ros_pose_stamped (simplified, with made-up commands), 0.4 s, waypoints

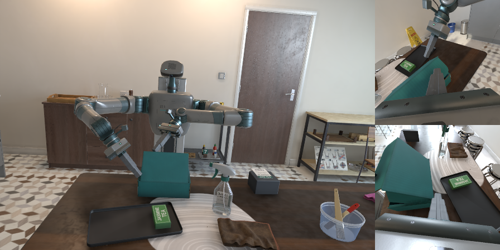R 778 -133 116, 17 65 -74, 97 -26 0, 0. L 612 -70 171, 66 -50 -56, -65 -76 -8, 0. Base. Camera 1803 -10 617, -96 7 -25, 6 100 7
right_pose: {position: {x: 0.7780, y: -0.1332, z: 0.1162}, orientation: {x: -0.741, y: -0.566, z: -0.284, w: 0.220}}
right_gripper: {position: 0.0000}
left_pose: {position: {x: 0.6123, y: -0.0696, z: 0.1710}, orientation: {x: 0.822, y: -0.323, z: 0.451, w: 0.129}}
left_gripper: {position: 0.0000}
base: {forward: 0.0000, left: 0.0000, turn_left: 0.000}

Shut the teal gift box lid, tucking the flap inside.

right_pose: {position: {x: 0.7894, y: -0.0738, z: 0.0742}, orientation: {x: -0.666, y: -0.615, z: -0.309, w: 0.289}}
left_pose: {position: {x: 0.6104, y: -0.0675, z: 0.1590}, orientation: {x: 0.802, y: -0.361, z: 0.458, w: 0.130}}
left_gripper: {position: 0.0004}
base: {forward: 0.0004, left: -0.0006, turn_left: 0.000}
